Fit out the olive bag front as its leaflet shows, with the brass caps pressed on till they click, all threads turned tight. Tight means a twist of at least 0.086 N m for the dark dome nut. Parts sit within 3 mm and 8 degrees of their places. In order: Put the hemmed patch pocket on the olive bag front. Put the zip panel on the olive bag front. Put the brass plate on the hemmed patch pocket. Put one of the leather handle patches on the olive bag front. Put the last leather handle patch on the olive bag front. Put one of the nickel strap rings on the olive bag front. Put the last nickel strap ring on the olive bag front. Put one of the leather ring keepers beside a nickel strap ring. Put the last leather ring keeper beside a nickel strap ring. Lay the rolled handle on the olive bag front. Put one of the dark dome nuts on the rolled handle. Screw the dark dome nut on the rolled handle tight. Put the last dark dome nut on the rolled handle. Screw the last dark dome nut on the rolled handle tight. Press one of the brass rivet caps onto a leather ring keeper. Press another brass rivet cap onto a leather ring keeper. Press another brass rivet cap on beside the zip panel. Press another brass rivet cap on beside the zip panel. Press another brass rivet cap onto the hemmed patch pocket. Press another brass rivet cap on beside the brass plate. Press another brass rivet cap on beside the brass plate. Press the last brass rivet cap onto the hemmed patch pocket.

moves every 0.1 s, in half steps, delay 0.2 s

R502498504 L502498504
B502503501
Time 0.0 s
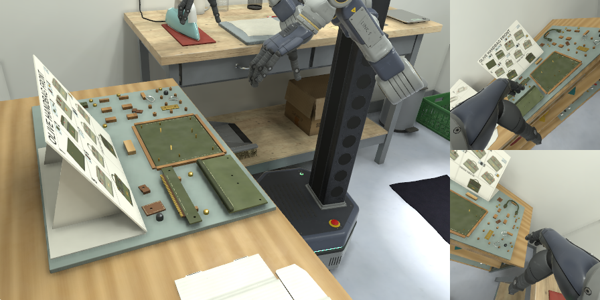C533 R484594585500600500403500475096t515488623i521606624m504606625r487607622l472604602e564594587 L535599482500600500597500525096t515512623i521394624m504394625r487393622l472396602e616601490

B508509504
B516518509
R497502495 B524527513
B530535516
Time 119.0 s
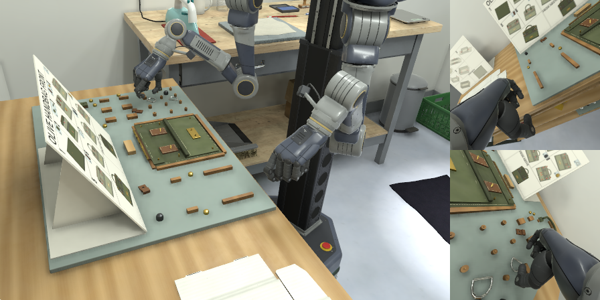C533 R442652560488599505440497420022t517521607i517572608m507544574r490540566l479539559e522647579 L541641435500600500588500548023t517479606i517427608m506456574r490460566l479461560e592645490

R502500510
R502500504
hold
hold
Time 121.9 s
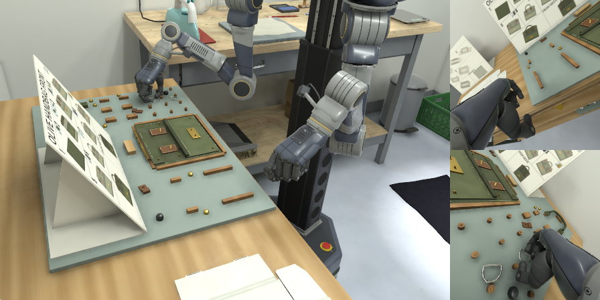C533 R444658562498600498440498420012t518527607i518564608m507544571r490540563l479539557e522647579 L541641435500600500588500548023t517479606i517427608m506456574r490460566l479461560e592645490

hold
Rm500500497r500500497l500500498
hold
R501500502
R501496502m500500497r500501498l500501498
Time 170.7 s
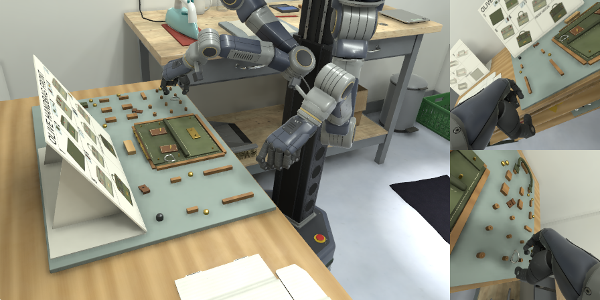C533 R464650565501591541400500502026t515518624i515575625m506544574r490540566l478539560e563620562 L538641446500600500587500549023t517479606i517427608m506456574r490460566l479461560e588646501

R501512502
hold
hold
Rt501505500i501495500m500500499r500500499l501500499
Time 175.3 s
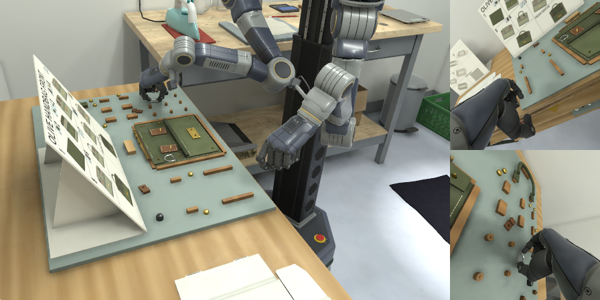C533 R446654558501591541400500503013t514527624i516568625m506543571r490541562l479539557e546625550 L538641446500600500587500549023t517479606i517427608m506456574r490460566l479461560e588646501

Rt500501500
Rm500500502r500500501
hold
hold
R500498504
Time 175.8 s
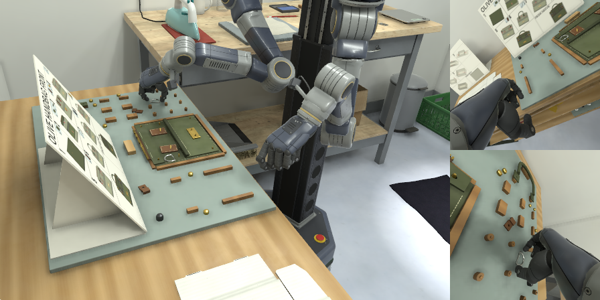C533 R447654558501591541400500503021t515521624i515572625m506543574r490540566l479539559e546625550 L538641446500600500587500549023t517479606i517427608m506456574r490460566l479461560e588646501

R500492504
R499482503
R501476502i500499500
R501478502
R499482503
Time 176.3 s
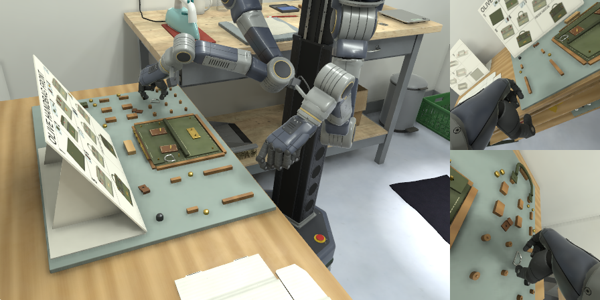C533 R446651558501591541400500503021t515522624i515573626m506543574r490540566l479539559e546624549 L538641446500600500587500549023t517479606i517427608m506456574r490460566l479461560e588646501

hold
R501498502
hold
hold
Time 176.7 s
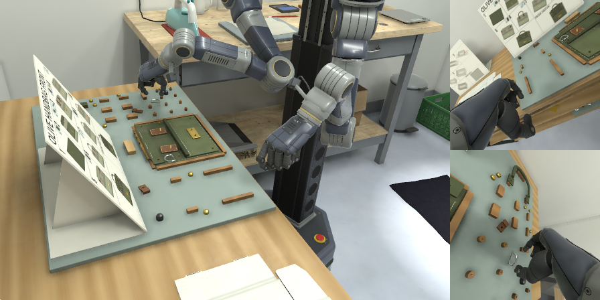C533 R446648558501591541400500503021t515522624i515572626m506543574r490540566l479539559e545623547 L538641446500600500587500549023t517479606i517427608m506456574r490460566l479461560e588646501

hold
Rt500496501i500505501
Rt499486502i499516501
Rt500475501i500524500
Rt500472498i500527497
Rt500479497i501519497
hold
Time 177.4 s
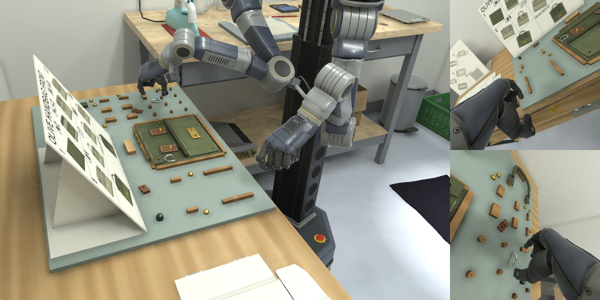C533 R446648558501591541400500503041t515509626i514587627m506543574r490540566l479539559e545623547 L538641446500600500587500549023t517479606i517427608m506456574r490460566l479461560e588646501

Rt500495499
hold
R502500504498500501500t500508501i500496501
R503502505494498501500t500513502i500489502
R502504508485496500500t500514501i500489501
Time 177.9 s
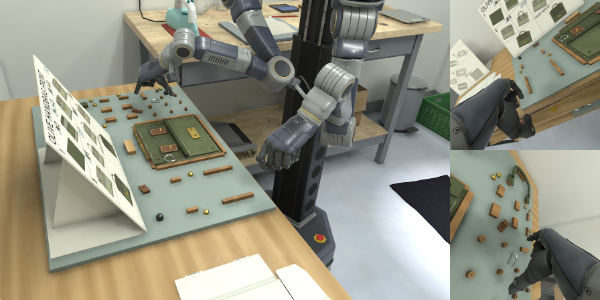C533 R446648558501591541400500503072t515488623i515606624m506543574r490540566l479539559e545623547 L538641446500600500587500549023t517479606i517427608m506456574r490460566l479461560e588646501

R504508514473492499500t500510501i500486496
R506512517464490499500t500505500i500489491
R504512518462488500500i500486483e495518518
R504512518462488500500t500499497i501489486e486536535
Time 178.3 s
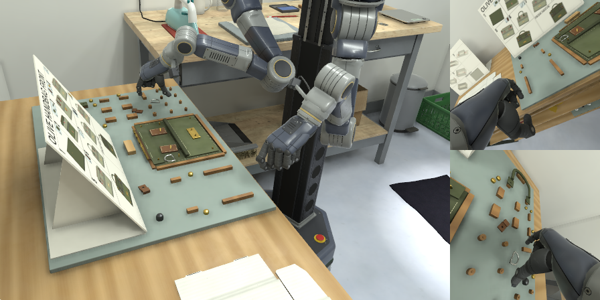C533 R447649559500595530400500500051t515501626i515592625m506543574r490540566l479539559e546624548 L538641446500600500587500549023t517479606i517427608m506456574r490460566l479461560e588646501

R502510514471492498500t500504494i500497493e485536538
R502504508479496499500t501509487i501497498e488524526
R502502504t501511483
Rt501510487
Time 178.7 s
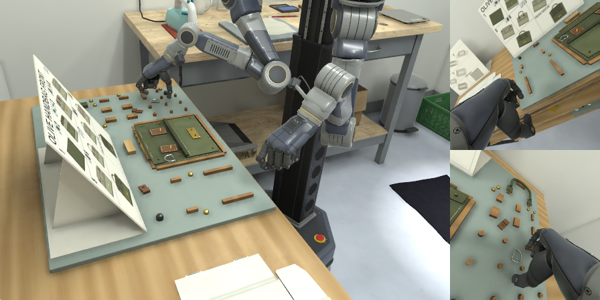C533 R448652562500600504400500492041t515505624i516577608m506543574r490540566l479539559e544630554 L538641446500600500587500549023t517479606i517427608m506456574r490460566l479461560e588646501

R501500502t499503500i500495499r500500499
Rt500500499i500500499r499500500
R501500502t500502498r499500500
R498506496499502503500i500502500e508500507
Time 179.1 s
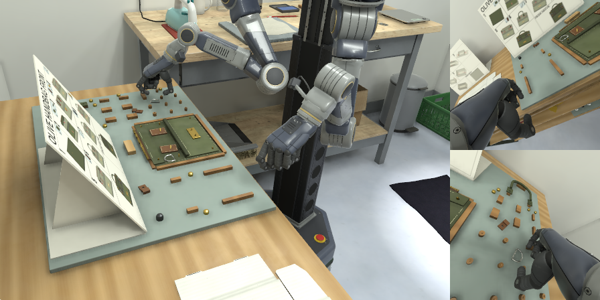C533 R448653562500600500400500491027t516517608i516575608m506543574r490540566l479539559e543631556 L538641446500600500587500549023t517479606i517427608m506456574r490460566l479461560e588646501

R498514492499506503500t500502498e516500515
R500520491499508503500r501500500e519504522
R500522491500506504500e518508529
R500518496499504503500e511510528
